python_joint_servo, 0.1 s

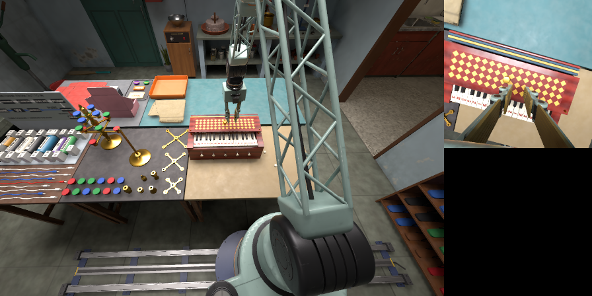R joints 7 49 107 1 24 0, 779 -92 252, 1 0 -100, -13 -99 -1, 34. Torso joints 341. Base. Camera 50 189 1000, 56 -17 -81, -28 -96 0
arm.servo_j([0.125, 0.854, 1.868, 0.012, 0.413, -0.005])
arm.gripper.move(0.034)
torso.move(0.341)
base.move(0.000, 0.000, 0.000)

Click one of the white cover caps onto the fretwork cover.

arm.servo_j([0.182, 0.842, 1.922, -0.007, 0.378, -0.268])
